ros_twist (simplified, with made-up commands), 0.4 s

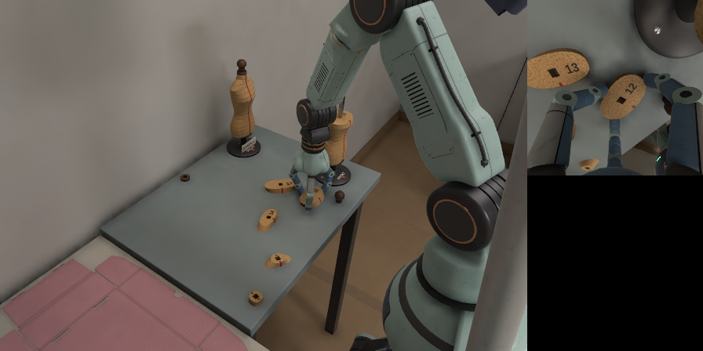R 343 -195 837, 0 0 -100, -100 9 -1, 66, tips 0 -20 147, 45 25 147, -44 25 147. Base. Camera 37 634 1576, 37 -70 -61, -88 -48 1

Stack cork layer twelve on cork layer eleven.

twist: {linear: {x: 0.000, y: 0.002, z: 0.006}, angular: {x: 0.00, y: 0.00, z: 0.00}}
gripper: {position: 0.051}
thumb: {thumb_x: 0.000, thumb_y: 0.005, thumb_z: -0.001}
index: {index_x: 0.000, index_y: 0.000, index_z: 0.000}
middle: {middle_x: 0.000, middle_y: 0.000, middle_z: 0.000}
cmd_vel: {linear: {x: 0.000, y: 0.000}, angular: {z: 0.000}}
